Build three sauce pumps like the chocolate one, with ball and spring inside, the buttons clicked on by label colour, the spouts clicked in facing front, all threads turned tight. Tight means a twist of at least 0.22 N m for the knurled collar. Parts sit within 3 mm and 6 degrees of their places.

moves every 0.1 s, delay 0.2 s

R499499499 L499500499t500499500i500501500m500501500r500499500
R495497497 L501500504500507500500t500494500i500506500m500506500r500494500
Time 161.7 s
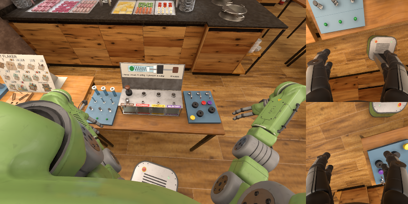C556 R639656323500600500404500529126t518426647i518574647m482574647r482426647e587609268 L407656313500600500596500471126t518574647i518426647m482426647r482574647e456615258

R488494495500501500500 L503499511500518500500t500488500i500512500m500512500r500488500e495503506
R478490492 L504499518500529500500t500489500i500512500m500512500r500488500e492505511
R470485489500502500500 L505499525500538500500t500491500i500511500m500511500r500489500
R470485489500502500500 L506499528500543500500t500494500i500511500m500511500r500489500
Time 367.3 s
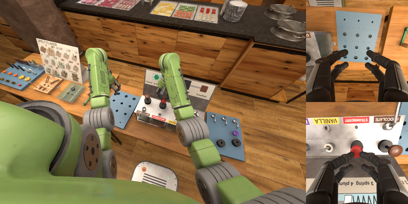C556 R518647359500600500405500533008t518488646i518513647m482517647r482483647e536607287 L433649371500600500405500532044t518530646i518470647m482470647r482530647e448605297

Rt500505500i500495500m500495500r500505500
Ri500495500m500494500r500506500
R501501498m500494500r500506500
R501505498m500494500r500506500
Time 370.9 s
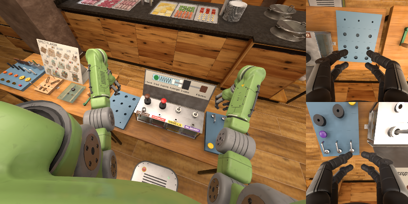C556 R607659343499600500404499529020t518482646i518518647m482518646r482482646e573612275 L433650371500600500405500532044t518530646i518470647m482470647r482530647e447605298

R509545497
R507533498501500499500
R504520498
R501509498
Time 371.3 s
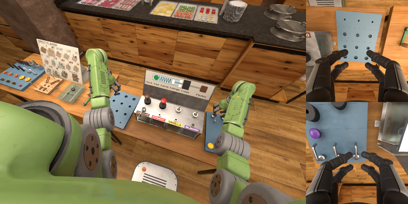C556 R612679342499600500404499529020t518482646i518518647m482518646r482482646e575619274 L433650371500600500405500532044t518530646i518470647m482470647r482530647e447605297

R500503499
R499501499
hold
hold
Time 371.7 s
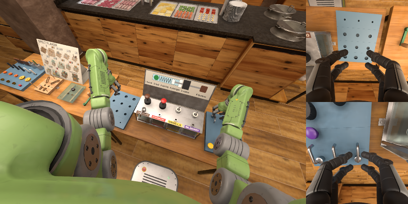C556 R613681342500600500404500529020t518482646i518518647m482518646r482482646e575620274 L433650371500600500405500532044t518530646i518470647m482470647r482530647e448605298

hold
hold
hold
R499499499
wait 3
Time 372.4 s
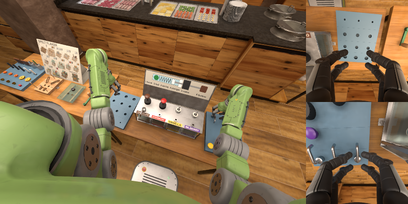C556 R612681342500600500404500529020t518482646i518518647m482518646r482482646e575621274 L433650371500600500405500532044t518530646i518470647m482470647r482530647e448605298

R499507499500501500500
R499515499500502500500
R499517499
R500515499500501500500
R500511499
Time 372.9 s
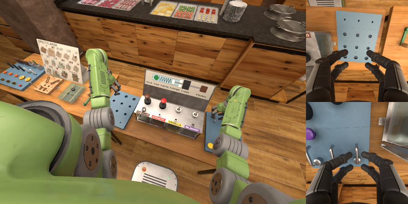C556 R612686342500600500405500530020t518482646i518518647m482518646r482482646e575622274 L433650371500600500405500532044t518530646i518470647m482470647r482530647e448605298

R500506498
R500502499
hold
hold
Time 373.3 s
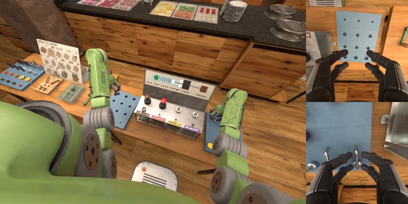C556 R612690342500600500405500531020t518482646i518518647m482518646r482482646e575623274 L433650371500600500405500532044t518530646i518470647m482470647r482530647e448605297

hold
Rt500504500i500495500m500496500r500504500
hold
Rt500504500i500495500m500495500r500504500
Rt500504500i500495500m500495500r500505500
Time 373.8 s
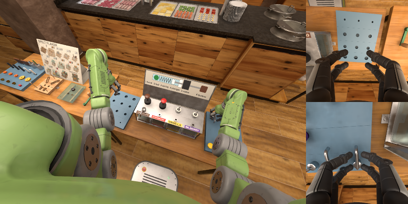C556 R612690342500600500405500531014t518485646i518515647m482516646r482484646e575623274 L433650371500600500405500532044t518530646i518470647m482470647r482530647e448605297

Rt500504500i500495500m500495500
Rt500504500i500495500m500495500r500505500
Rt500502500i500497500m500495500r500505500
Rt500503499i500494498m500495498r500505498
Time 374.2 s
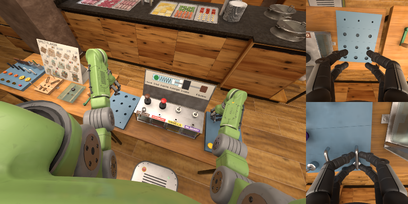C556 R612690342500600500405500531006t518489647i518511647m482511647r482488647e575623274 L433650371500600500405500532044t518530646i518470647m482470647r482530647e448605298

Rt500510495i500485492m500486493r500514493
Rt500516492i500476487m500477487r500522488
Rt500517492i500476487m500476487r500523488
R500498499t500516492m500477488r500523488
R500489499
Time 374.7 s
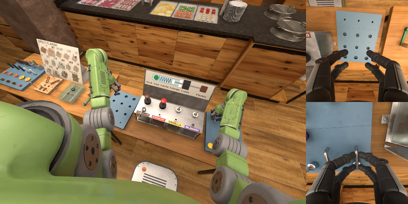C556 R612690342500600500405500531003t518490646i518509646m482509646r482490646e575623274 L433650371500600500405500532044t518530646i518470647m482470647r482530647e448605297

R499478499
R496463499
R491451498
R488443498
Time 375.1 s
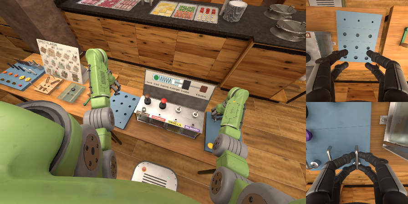C556 R611684342500600500405500531003t518490646i518509646m482509646r482490646e574621274 L433650371500600500405500532044t518530646i518470647m482470647r482530647e447605297

R486439498500500500500
R485438498
R484440497
R475448497
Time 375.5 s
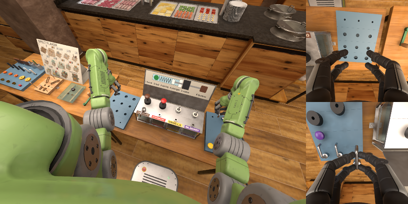C556 R606659341500600501405500531003t518490646i518509646m482509646r482490646e572613274 L433650371500600500405500532044t518530646i518470647m482470647r482530647e448605298

R463460496
R450477494
R441492493
R437499492
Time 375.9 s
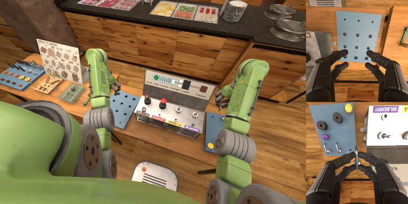C556 R593639340501600501405500531003t518490646i518509646m482509646r482490646e565603271 L433650371500600500405500532044t518530646i518470647m482470647r482530647e447605297

R436500492
R437500493
R437500493
R437500492e480494492 Le500501501
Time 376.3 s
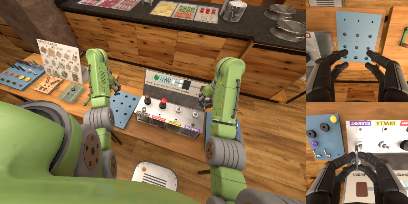C556 R566638338501600501405501531003t518490646i518509646m482509646r482490646e555604266 L433650372500600500405500532044t518530646i518470647m482470647r482530647e448605298

R437501492
R438508493
R441516493e482513501
R445526493e483514499
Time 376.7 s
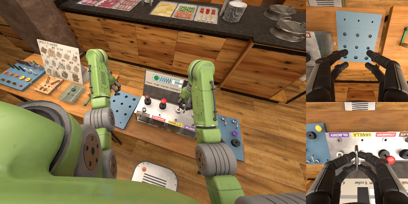C556 R539639335501600500405501531003t518490646i518509646m482509646r482490646e546605263 L433651372500600500405500532044t518530646i518470647m482470647r482530647e448606298

R451532494
R461529495
R472521496e491511500
R484513497e495505499
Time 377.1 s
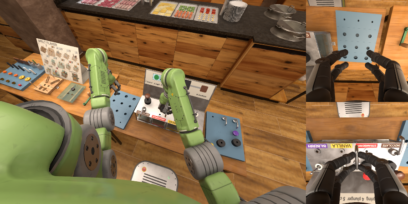C556 R516650333501600500405501531003t518490646i518509646m482509646r482490646e539611263 L433649372500600500405500532044t518530646i518470647m482470647r482530647e448605298

R492506498e497505501 Le500499501
hold
hold
R501500498
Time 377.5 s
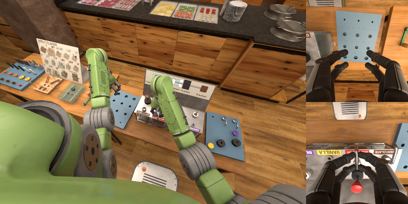C556 R509655332500600500405500531003t518490646i518509646m482509646r482490646e537613263 L433650372500600500405500532044t518530646i518470647m482470647r482530647e448605298

hold
hold
R501500498
R501502498
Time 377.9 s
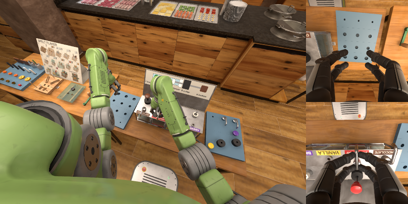C556 R509655332500600500405500531003t518490646i518509646m482509646r482490646e537613263 L433649372500600500405500532044t518530646i518470647m482470647r482530647e448605298

R501504498
R501505498
R500507499
R500508499
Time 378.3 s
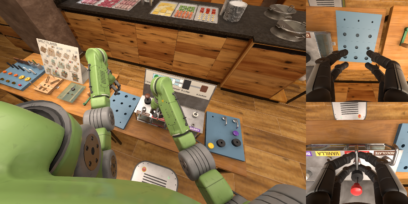C556 R509657332500600500405500531003t518490646i518509646m482509646r482490646e537614263 L433649372500600500405500532044t518530646i518470647m482470647r482530647e448605298

R501505498
hold
hold
hold
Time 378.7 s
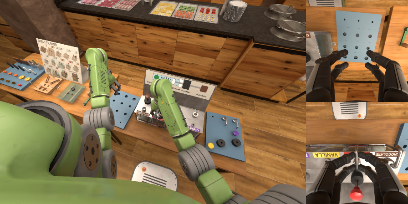C556 R509659332500600500405500531003t518490646i518509646m482509646r482490646e537615262 L433649372500600500405500532044t518530646i518470647m482470647r482530647e448605298

hold
hold
R501500499
hold
R501499499
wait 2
R501500498t500512494i500483491m500483491r500518491
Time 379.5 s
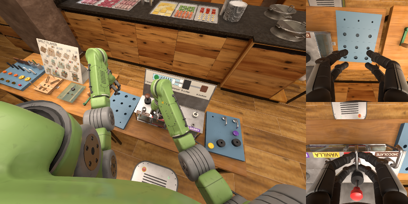C556 R509659332500600500405500531003t518490646i518509646m482509646r482490646e538615262 L433649372500600500405500532044t518530646i518470647m482470647r482530647e448605298

Rt500504499i500494498m500494498r500506498
R501501499t500499500i500501500m500501500r500499500
Rt500499500i500501500m500501500
R500500499t500498500i500501500m500501500r500498500
R501501499t500498500i500502500m500502500r500498500
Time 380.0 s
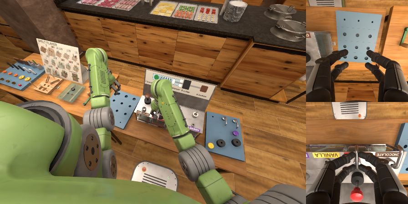C556 R509660332500600500405500531007t518488647i518511647m482511647r482488647e538616262 L433649372500600500405500532044t518530646i518470647m482470647r482530647e448605298

R502504501t500497499i500503499m500503499r500497499
R503506504
R503506505t500499500i500503500m500503500r500498500
R502505503t500499501
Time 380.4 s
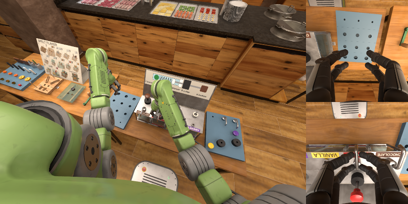C556 R510662333500600500405500531012t518486646i518513646m482514646r482486646e538617263 L433649372500600500405500532044t518530646i518470647m482470647r482530647e448605298

Rr500499501
R501500499i500501500
hold
Ri500501500
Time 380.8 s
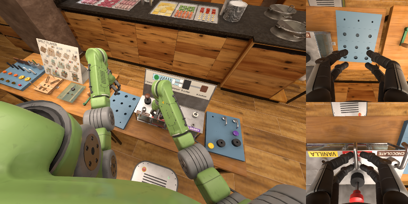C556 R510663334500600500405500531015t518484647i518515646m482515646r482484647e538617264 L433649372500600500405500532044t518530646i518470647m482470647r482530647e448605298

R501499499t500503500i500498500m500498500r500503500
Rt500505500i500496500m500496500r500505500
Rt500505500r500505500
Rt500505500i500495500m500501500r500505500
Rt500505500i500495500m500501500r500500499
Rt500505500r500500499
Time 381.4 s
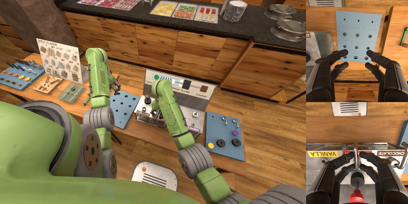C556 R510663334500600500405500531007t518489647i518512646m482513647r482487647e538617264 L433649372500600500405500532044t518530646i518470647m482470647r482530647e448605298

Rt500504500i500495500
Ri500495500
Rt500506497i500491496m500491497r500509497
Rt500508496i500490495m500488496r500511496
